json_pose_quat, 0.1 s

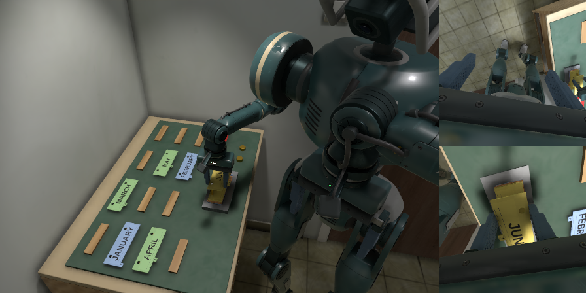R 165 -339 98, 0 1 -100, 52 -85 -1, 49. L 339 98 438, 0 0 -100, 0 -100 0, 110. Base. Camera 678 199 862, -54 -55 -64, -70 71 -2
{"right": {"position": [0.165, -0.339, 0.098], "rotation": [0.004, -0.963, -0.270, -0.001], "gripper": 0.049}, "left": {"position": [0.339, 0.098, 0.438], "rotation": [0.000, 1.000, 0.000, 0.000], "gripper": 0.110}, "base": [0.000, 0.000, 0.000]}

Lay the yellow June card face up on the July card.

{"right": {"position": [0.163, -0.338, 0.092], "rotation": [0.005, -0.963, -0.271, -0.001], "gripper": 0.043}}
